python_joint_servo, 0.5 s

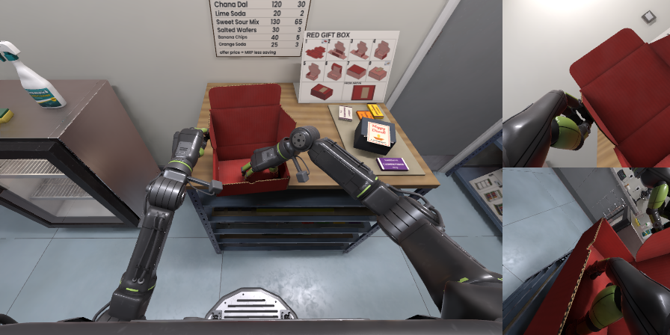R joints 46 23 -52 81 74 -67 -61, 512 -37 867, 20 4 -98, -8 100 2, 88, tips 15 -5 125, 23 99 125, 6 98 126, -10 41 63, -21 39 57. L joints 4 9 -14 120 -8 -35 17, 542 138 1005, 76 -11 -65, -64 9 -76, 0, tips 17 -53 117, 23 -59 123, 5 -41 118, -10 -40 60, -21 -40 54. Torso joints 475. Base. Head 0 52. Camera 99 0 1437, 62 0 -79, -1 -100 0
right.servo_j([0.810, 0.403, -0.911, 1.413, 1.286, -1.161, -1.067])
right.gripper.move(0.088)
right.move_thumb(0.015, -0.005, 0.125)
right.move_index(0.023, 0.099, 0.125)
right.move_middle(0.006, 0.098, 0.126)
right.move_ring(-0.010, 0.041, 0.063)
right.move_little(-0.021, 0.039, 0.057)
left.servo_j([0.061, 0.160, -0.240, 2.091, -0.146, -0.617, 0.298])
left.gripper.move(0.000)
left.move_thumb(0.017, -0.053, 0.117)
left.move_index(0.023, -0.059, 0.123)
left.move_middle(0.005, -0.041, 0.118)
left.move_ring(-0.010, -0.040, 0.060)
left.move_little(-0.021, -0.040, 0.054)
torso.move(0.475)
base.move(0.000, 0.000, 0.000)
head.move(-0.006, 0.901)

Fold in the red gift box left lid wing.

right.servo_j([0.801, 0.398, -0.912, 1.388, 1.297, -1.157, -1.098])
right.gripper.move(0.087)
right.move_thumb(0.015, -0.003, 0.125)
right.move_index(0.023, 0.099, 0.126)
right.move_ring(-0.010, 0.040, 0.063)
left.servo_j([0.063, 0.162, -0.239, 2.089, -0.145, -0.616, 0.300])
left.move_thumb(0.019, -0.068, 0.110)
left.move_index(0.021, -0.045, 0.119)
left.move_middle(0.004, -0.036, 0.117)
left.move_ring(-0.010, -0.042, 0.056)
left.move_little(-0.021, -0.041, 0.052)
